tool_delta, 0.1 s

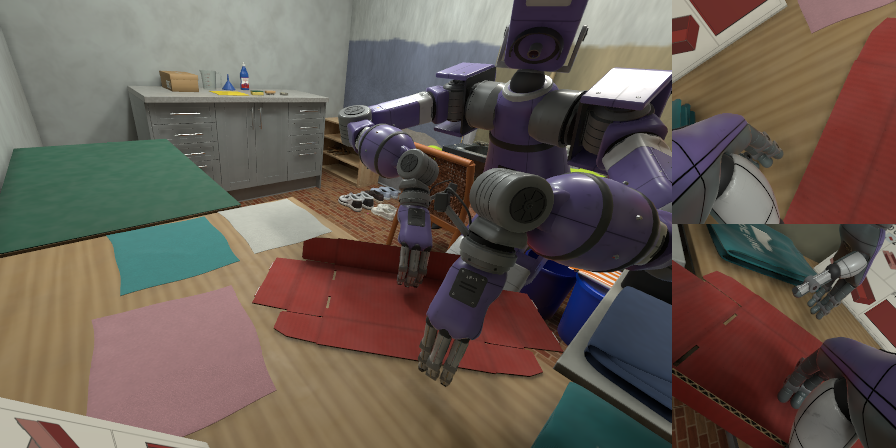R 194 380 535, -1 100 -3, -12 -3 -99, 69, tips 15 -4 125, 21 79 125, 4 82 126, -12 83 122. L 195 348 336, 25 92 29, 59 -38 71, 96, tips 15 12 123, 21 -106 124, 4 -106 126, -12 -107 122. Base. Camera 406, 4 46 89, 100 -8 0

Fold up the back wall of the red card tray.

R500496499497500500496t500500500i500495500m500495500r500495500 L497487497508502495500t501500500i500500500m500500500 B500500500
